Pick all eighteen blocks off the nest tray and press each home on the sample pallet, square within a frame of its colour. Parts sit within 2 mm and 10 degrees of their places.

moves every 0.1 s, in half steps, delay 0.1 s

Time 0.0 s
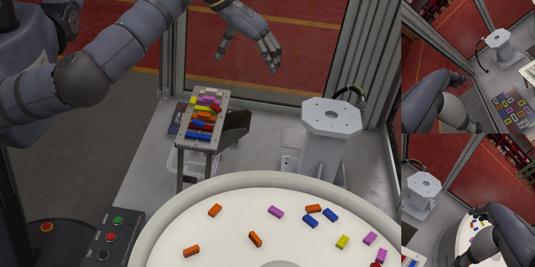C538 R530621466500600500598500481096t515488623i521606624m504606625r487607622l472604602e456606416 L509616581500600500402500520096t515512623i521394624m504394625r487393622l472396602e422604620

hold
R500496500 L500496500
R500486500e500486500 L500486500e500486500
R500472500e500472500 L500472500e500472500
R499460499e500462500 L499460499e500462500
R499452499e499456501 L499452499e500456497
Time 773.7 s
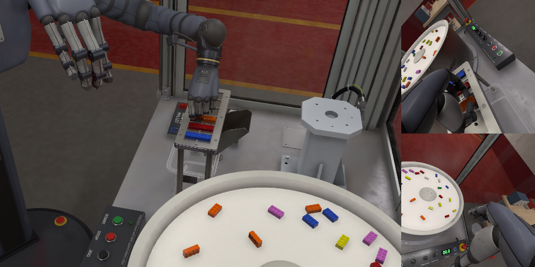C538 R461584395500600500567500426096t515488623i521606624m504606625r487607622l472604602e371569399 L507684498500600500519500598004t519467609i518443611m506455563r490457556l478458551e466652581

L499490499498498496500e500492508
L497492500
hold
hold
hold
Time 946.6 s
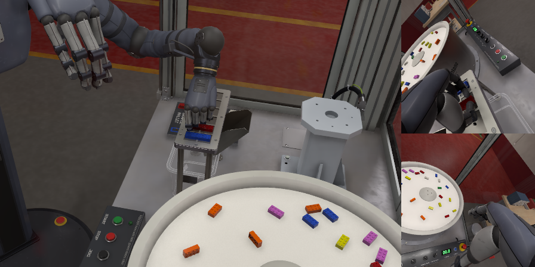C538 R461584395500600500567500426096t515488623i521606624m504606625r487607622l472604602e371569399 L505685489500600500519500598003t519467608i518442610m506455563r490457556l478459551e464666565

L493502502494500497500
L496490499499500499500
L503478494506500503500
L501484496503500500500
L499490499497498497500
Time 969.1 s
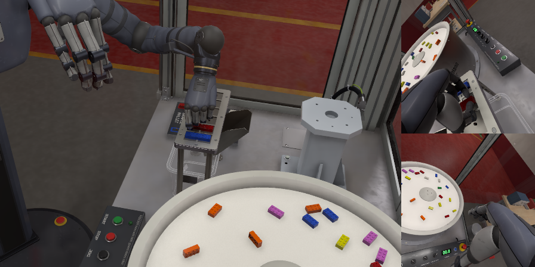C538 R461584395500600500567500426096t515488623i521606624m504606625r487607622l472604602e371569399 L505684489500600499519501598003t518466610i518442612m507455562r490457555l478458550e465664568

L499490499501500501500
L492502503494500497500
L497492500499500499500
L503480497504500501500
L499490499500500500500
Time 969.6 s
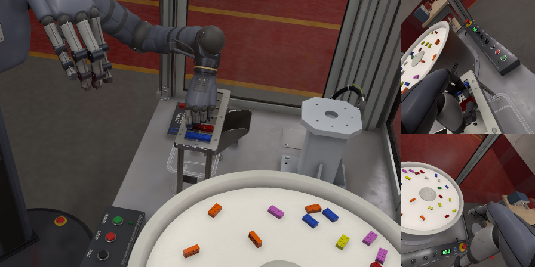C538 R461584395500600500567500426096t515488623i521606624m504606625r487607622l472604602e371569399 L505684489499600501519499598003t518467610i518442612m507455562r490457555l478458550e465663567

L493502502494500497500
L497492500499500499500
L503480497506500503500
L499490499501500501500
L492502503494500497500
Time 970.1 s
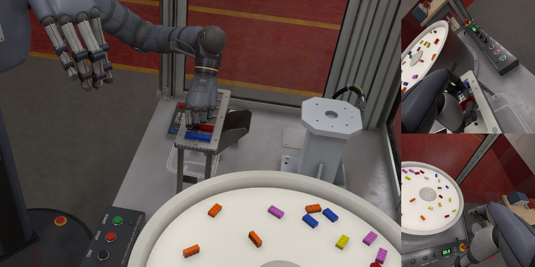C538 R461584395500600500567500426096t515488623i521606624m504606625r487607622l472604602e371569399 L505684489498600502519498598003t518467610i518442612m507455562r490457555l478458550e466663567

L497492500499500499500e497504497
L503480497504500501500
L499490499
L493502502496500496500
L497492500499500499500
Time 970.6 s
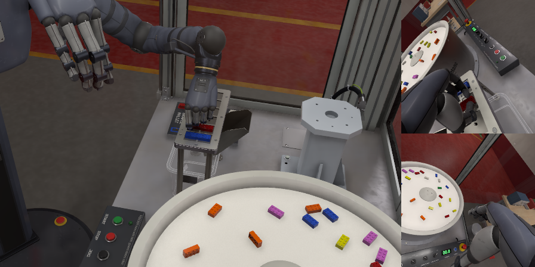C538 R461584395500600500567500426096t515488623i521606624m504606625r487607622l472604602e371569399 L505684489499600501519499598003t518467610i518442612m507455562r490457555l478458550e465663567

L503480497504500501500
L499492499501500501500
L493502502494500497500
L497492500499500499500
L503480497504500501500
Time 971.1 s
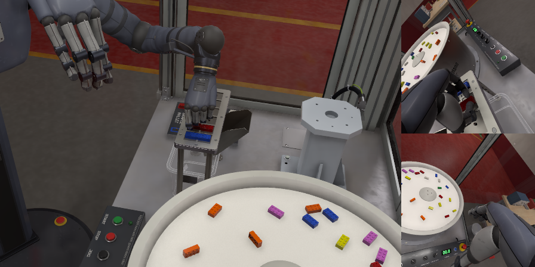C538 R461584395500600500567500426096t515488623i521606624m504606625r487607622l472604602e371569399 L505684489500600499519501598003t518467610i518442612m507455562r490457555l478458550e465663568

L499492499501500501500
L493502502494500497500
L497492500499500499500
L503480497506500503500
L499492499501500501500
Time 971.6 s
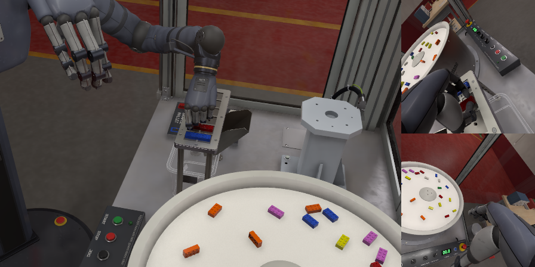C538 R461584395500600500567500426096t515488623i521606624m504606625r487607622l472604602e371569399 L505684489499600501519499598003t518467610i518442612m507455562r490457555l478458550e465663567

L492502503496500496500
L497492500499500499500
L503480497504500501500
L499492499500500500500
L493502502494500497500
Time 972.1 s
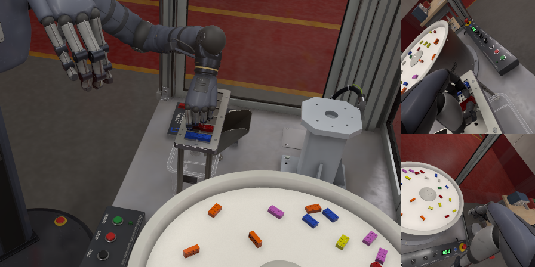C538 R461584395500600500567500426096t515488623i521606624m504606625r487607622l472604602e371569399 L505684489499600502519498598003t518467610i518442612m507455562r490457555l478458550e466663567

L497492500499500499500
L503480497506500503500
L499492499501500501500
L492502503494498497500
L497492500499500499500
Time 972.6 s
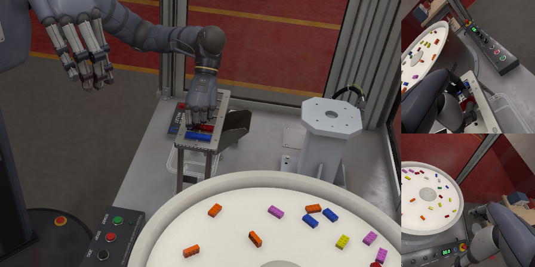C538 R461584395500600500567500426096t515488623i521606624m504606625r487607622l472604602e371569399 L505684489499600500519500598003t518467610i518442612m507455562r490457555l478458550e466662567

L503482497506500503500
L499492499501500501500
L493502502496500496500
L497492500499500499500
L503482497504500501500
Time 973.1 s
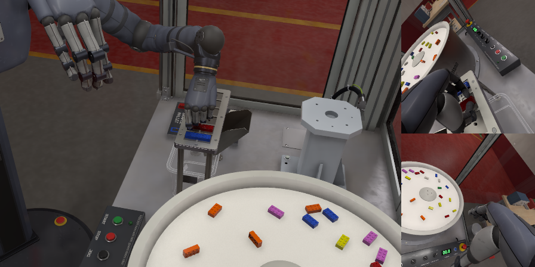C538 R461584395500600500567500426096t515488623i521606624m504606625r487607622l472604602e371569399 L505684489500600500519500598003t518467610i518442612m507455562r490457555l478458550e465663568

L499492499500500500500
L493502502494500497500
L497492500499500499500
L503482497506500503500
L499492499501500501500
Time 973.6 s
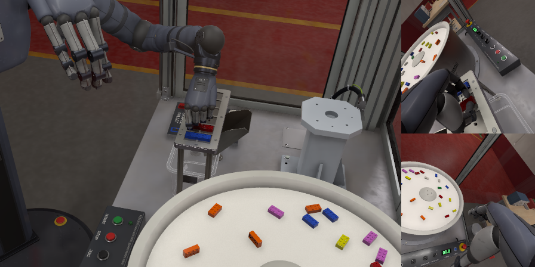C538 R461584395500600500567500426096t515488623i521606624m504606625r487607622l472604602e371569399 L505684489499600501519499598003t518467610i518442612m507455562r490457555l478458550e465663568

L493502502496500496500
L497492500499500499500
L503482497506500503500
L499492499501500501500
L492502503494500497500
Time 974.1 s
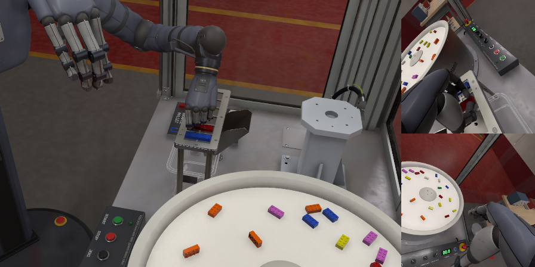C538 R461584395500600500567500426096t515488623i521606624m504606625r487607622l472604602e371569399 L505684489498600503519498598003t518467610i518442612m507455562r490457555l478458550e466662567

L497492500497500497500
L503482497504500501500
L499492499501500501500
L493502502496500496500
L497492500499500499500
